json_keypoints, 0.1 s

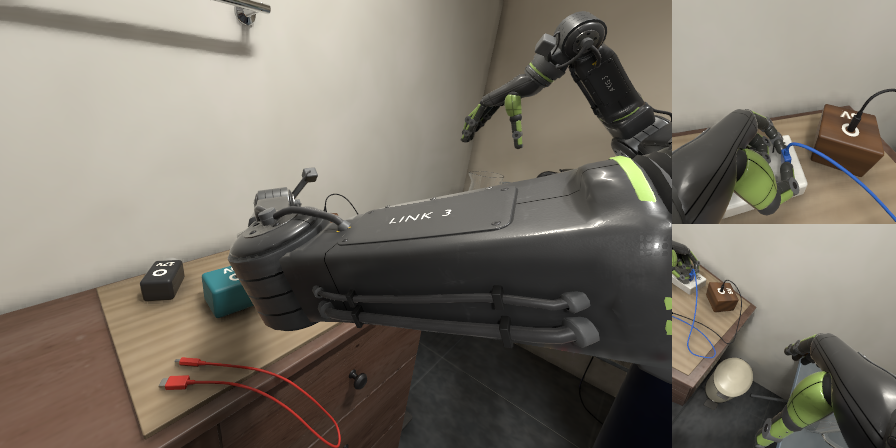R 412 -304 314, 0 0 -100, 100 0 0, 96, tips 15 -12 123, 21 106 124, 4 106 125, -13 107 122, -28 104 102. L 694 25 57, 5 -63 -77, -100 -4 -3, 5, tips 19 -33 106, 20 -60 108, 7 -45 63, -10 -43 56, -22 -41 51. Base. Camera 125 431 378, 67 -64 -38, -67 -74 5
{"right": {"points": [412.0, -304.2, 434.4, 353.9, -304.0, 314.4, 469.9, -304.1, 314.4], "thumb": [15.0, -12.0, 123.1], "index": [21.1, 105.6, 124.2], "middle": [4.0, 106.3, 125.3], "ring": [-12.5, 106.7, 121.6], "little": [-28.1, 104.3, 102.2]}, "left": {"points": [687.6, 101.0, 150.0, 681.0, 24.9, 56.5, 706.0, 25.8, 57.4], "thumb": [19.1, -32.5, 106.0], "index": [19.6, -60.0, 107.8], "middle": [6.7, -45.2, 62.6], "ring": [-10.1, -43.4, 55.6], "little": [-21.7, -41.4, 50.8]}, "base": [0.0, 0.0, 0.000]}

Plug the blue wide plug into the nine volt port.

{"right": {"points": [413.5, -304.5, 433.8, 355.3, -304.2, 313.9, 471.3, -304.3, 313.7]}, "left": {"points": [687.2, 100.9, 141.1, 682.3, 25.5, 47.4, 702.3, 26.2, 47.9], "thumb": [21.1, -55.5, 92.0], "index": [22.6, -38.0, 92.8], "middle": [6.7, -44.5, 62.4], "ring": [-10.2, -43.7, 55.3], "little": [-21.3, -41.3, 50.9]}, "base": [0.0, 0.1, 0.000]}
